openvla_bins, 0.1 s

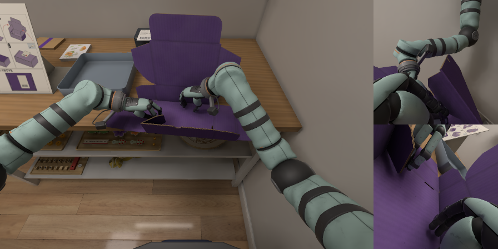R 11 -63 589, -6 50 86, -86 -46 21, 30, tips 13 18 104, 18 61 105, 4 61 106. L -96 -18 539, 54 50 68, -84 34 43, 0, tips 11 -34 104, 18 -40 105, 3 -41 105. Base. Head 0 40. Camera 1285, 0 -61 -79

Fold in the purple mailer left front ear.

128 128 128 128 128 128 101 128 128 128 128 128 128 128 128 128 118 124 130 128 122 120 0 128 128 128 128 128 128 128 128 128 128 128 128 128 128
